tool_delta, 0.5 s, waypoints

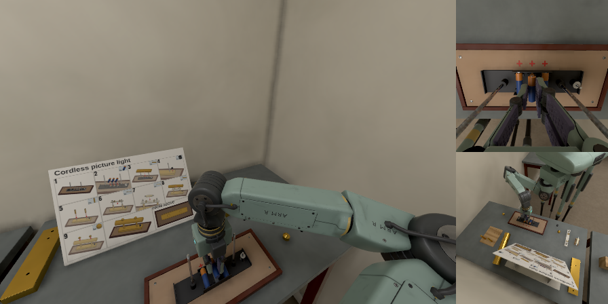R -38 451 252, 0 100 0, 89 0 45, 13. Base. Camera 518, 0 41 91, 100 0 0

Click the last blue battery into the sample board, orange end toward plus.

R500500506500511500491 B500500500
